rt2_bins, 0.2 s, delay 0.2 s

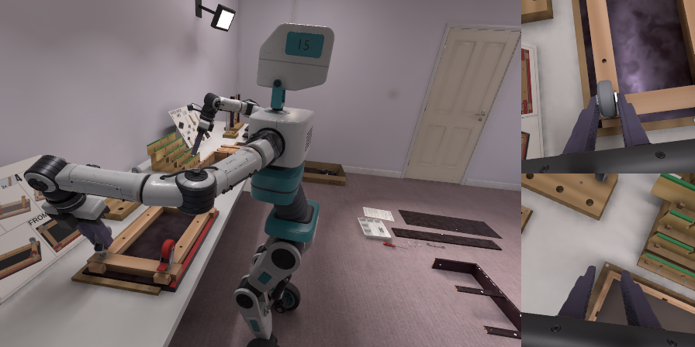R 485 -57 169, 31 15 -94, 43 -90 0, 40. L 402 564 97, 7 -35 -93, -98 -17 0, 28. Base. Camera -173 984 569, 26 -88 -39, -95 -31 6

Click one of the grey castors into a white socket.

0 128 128 128 128 128 128 176 128 128 124 128 128 128 220 128 128 128
